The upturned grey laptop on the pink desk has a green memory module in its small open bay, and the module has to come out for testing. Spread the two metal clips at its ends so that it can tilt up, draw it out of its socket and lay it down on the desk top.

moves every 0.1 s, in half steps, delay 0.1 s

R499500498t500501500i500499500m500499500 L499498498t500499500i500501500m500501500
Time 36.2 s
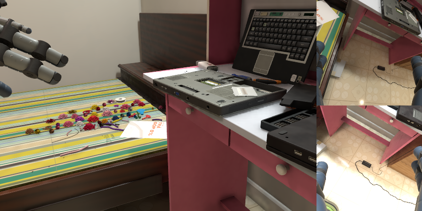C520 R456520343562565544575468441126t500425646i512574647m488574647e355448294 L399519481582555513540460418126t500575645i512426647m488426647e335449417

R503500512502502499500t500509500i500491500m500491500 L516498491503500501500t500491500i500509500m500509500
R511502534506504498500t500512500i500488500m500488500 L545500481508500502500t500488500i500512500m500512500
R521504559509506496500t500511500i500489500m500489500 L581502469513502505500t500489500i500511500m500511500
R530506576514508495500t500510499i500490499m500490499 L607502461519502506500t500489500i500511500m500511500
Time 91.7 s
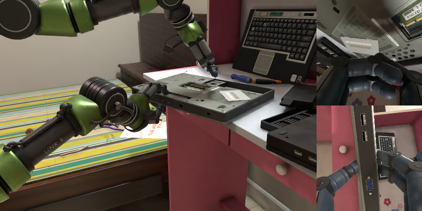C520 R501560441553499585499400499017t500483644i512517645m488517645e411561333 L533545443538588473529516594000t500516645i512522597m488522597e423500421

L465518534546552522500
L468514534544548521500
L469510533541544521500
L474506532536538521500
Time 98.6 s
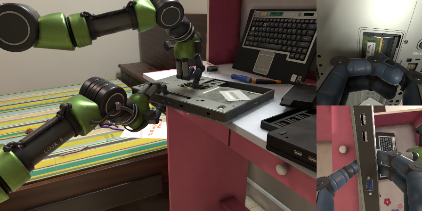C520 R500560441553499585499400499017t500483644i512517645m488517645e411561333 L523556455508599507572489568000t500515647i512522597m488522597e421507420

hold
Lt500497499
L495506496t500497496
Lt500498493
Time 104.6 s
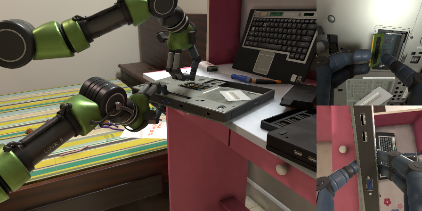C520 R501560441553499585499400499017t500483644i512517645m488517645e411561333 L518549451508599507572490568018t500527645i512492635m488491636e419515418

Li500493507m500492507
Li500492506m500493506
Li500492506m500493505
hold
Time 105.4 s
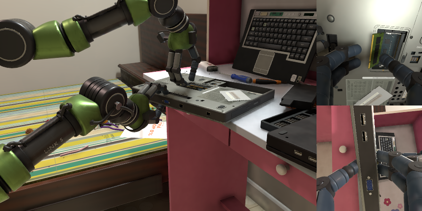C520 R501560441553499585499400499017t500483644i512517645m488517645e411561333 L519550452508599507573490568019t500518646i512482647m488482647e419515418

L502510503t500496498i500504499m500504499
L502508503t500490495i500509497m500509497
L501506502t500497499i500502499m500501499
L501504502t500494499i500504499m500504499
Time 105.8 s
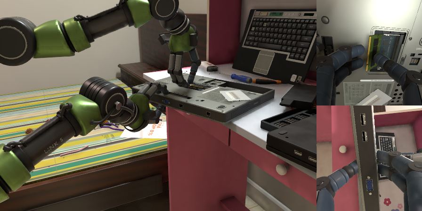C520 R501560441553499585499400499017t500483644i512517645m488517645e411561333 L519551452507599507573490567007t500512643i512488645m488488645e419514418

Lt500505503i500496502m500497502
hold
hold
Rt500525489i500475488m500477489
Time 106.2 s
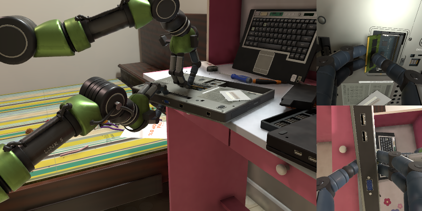C520 R501560441553499585499400499017t500483644i512517645m488517645e411561333 L520552453507599507573490567012t500515645i512486646m488486646e419513418

L497500499
hold
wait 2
L500498500
L501498502
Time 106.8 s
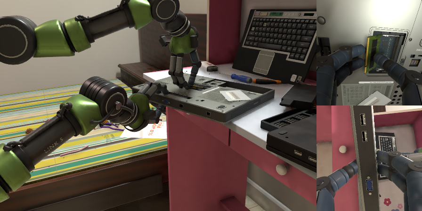C520 R501560441553499585499400499017t500482644i512516645m488516645e411561334 L520552453507599507573490567013t500516646i512485647m488485647e419513418

hold
hold
hold
L499498498
L500498500
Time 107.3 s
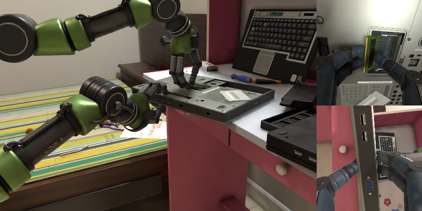C520 R501560441553499585499400499017t500482644i512516645m488516645e411561334 L520552453508599507573490567013t500516646i512485647m488485647e420512419

hold
L498498501
L498498501
hold
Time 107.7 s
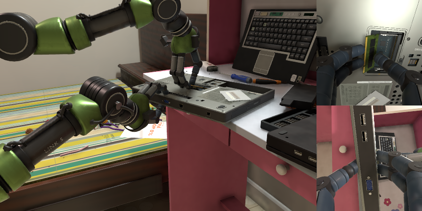C520 R501560441553499585499400499017t500482644i512516645m488516645e411561334 L521552453507599507573490567014t500516646i512485647m488485647e420512419

hold
hold
L498496501
L501496502
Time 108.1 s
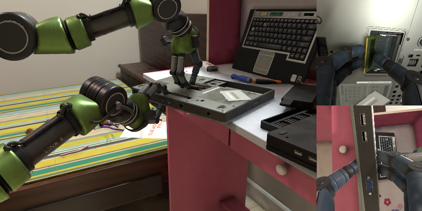C520 R501560441553499585499400499017t500482644i512516645m488516645e411561334 L521552453507599507573490567014t500516646i512485647m488485647e420511419

L502496503
L502498503
L503500505
L503500505
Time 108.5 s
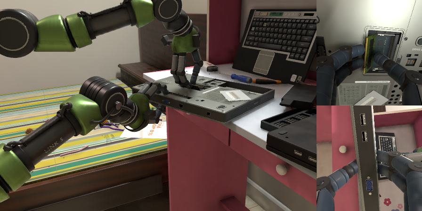C520 R501560441553499585499400499017t500482644i512516645m488516645e411561334 L522552454508599507573490567014t500516646i512485647m488485647e421509419

L503500505
L503498505
hold
hold
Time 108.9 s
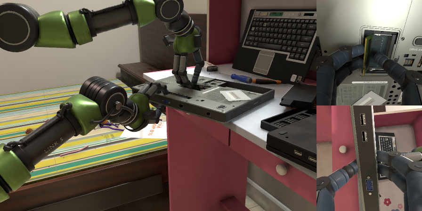C520 R501560441553499585499400499017t500482644i512516645m488516645e411561334 L523552455507599507573490567014t500516646i512485647m488485647e421506420

hold
L497498499
hold
hold
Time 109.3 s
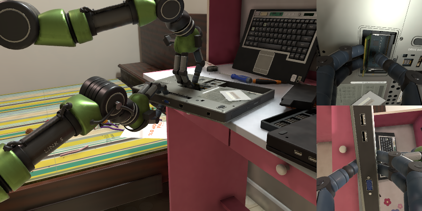C520 R501560441553499585499400499017t500482644i512516645m488516645e411561334 L523552455507599507573490567014t500516646i512485647m488485647e421506420

hold
Lt500495500i500505500m500505500
L497498499
Lt500495500i500506500m500505500
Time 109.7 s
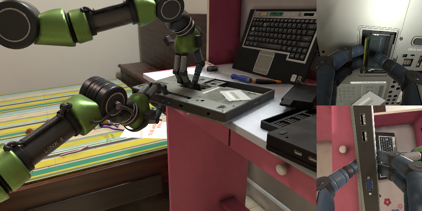C520 R501560441553499585499400499017t500482644i512516645m488516645e411561334 L523552455507599507573490567008t500513646i512488647m488488647e422505420

Lt500495500i500506500m500506500
Lt500495500i500506500m500506500
Lt500495500i500505500m500506500
Lt500497498i500502498m500502498
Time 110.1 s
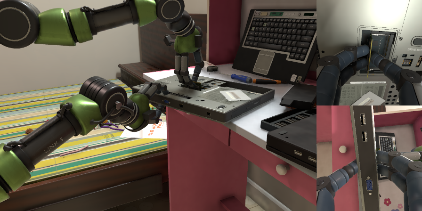C520 R501560441553499585499400499017t500482644i512516645m488516645e411561334 L523552455507599507573490567000t500509646i512492647m488492647e422505420

L497500499t500495496i500504497m500503497
hold
L497500499t500493497i500506498m500506498
Rt500526487i500476488m500478490 Lt500493499
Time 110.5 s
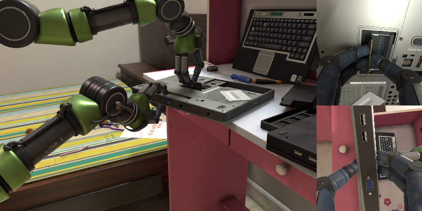C520 R501560441553499585499400499017t500482644i512516645m488516645e411561334 L523553456507599507573490567000t500508645i512493646m488492646e422505420

hold
hold
hold
hold
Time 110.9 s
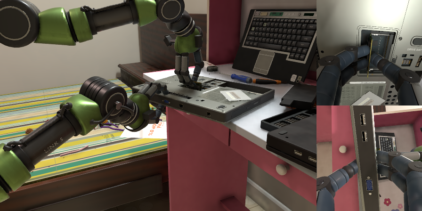C520 R501560441553499585499400499017t500482644i512516645m488516645e411561334 L523552456508599507573490567000t500508646i512492647m488492647e422505420

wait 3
L496498498
L496494498
L496488498
L496482498
L497474499
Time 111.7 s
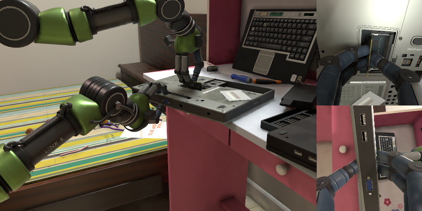C520 R501560441553499585499400499017t500483644i512516645m488516645e411561334 L523552455507599507573490568000t500508646i512493647m488492647e422505420

L497472499
L497468499
L497470499
L497478499
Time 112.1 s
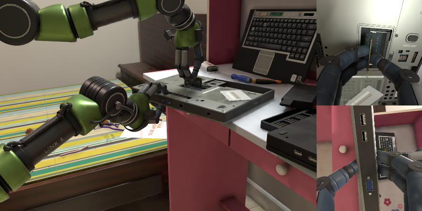C520 R501560441553499585499400499017t500483644i512516645m488516645e411561334 L523547456508599507573490568000t500508646i512493647m488493647e422503420

hold
L496494501
hold
hold
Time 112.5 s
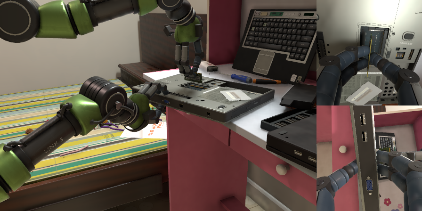C520 R501560441553499585499400499017t500483644i512516645m488516645e411561334 L523545456507599507573490567000t500508646i512493647m488493647e422502420

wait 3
L496498498
hold
hold
L491494526502500499500
L484488555
L478486588505498494500
